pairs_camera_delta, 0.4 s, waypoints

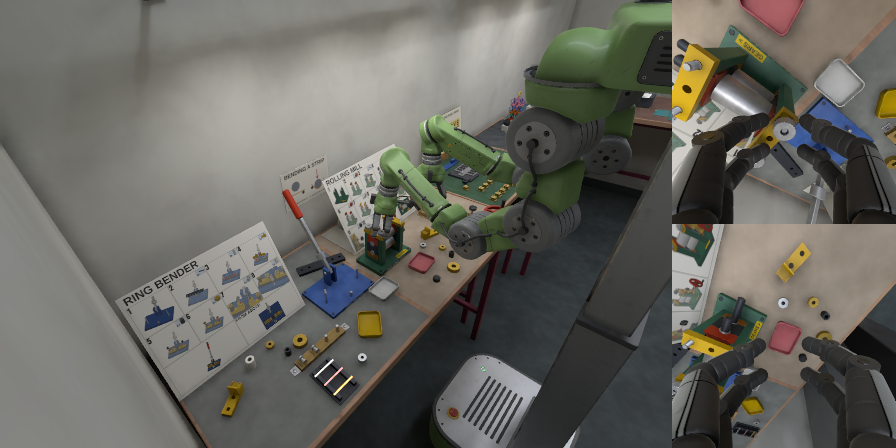R 312 -64 1160, 3 89 45, 96 9 -25, 36, tips 18 -26 146, 18 26 147, -18 26 147, -18 -26 146. L 145 23 1123, -9 80 60, -14 59 -80, 30, tips 19 23 147, 18 -23 147, -18 -23 147, -18 23 147. Base. Camera 841, -7 -81 -58

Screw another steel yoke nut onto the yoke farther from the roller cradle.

R: position x=+0 y=+1 z=+1 thumb thumb_x=+0 thumb_y=+0 thumb_z=+0 index index_x=+0 index_y=+0 index_z=-1 middle middle_x=+0 middle_y=-1 middle_z=-1 ring ring_x=+0 ring_y=+0 ring_z=+0 | L: position x=-4 y=+4 z=-5 rotation rx=-3.2 ry=-33.3 rz=-24.0 index index_x=+0 index_y=+0 index_z=+0 middle middle_x=+0 middle_y=+0 middle_z=+0 ring ring_x=+0 ring_y=+0 ring_z=+0 | base forward=+0 left=+0 turn_left=+0.0
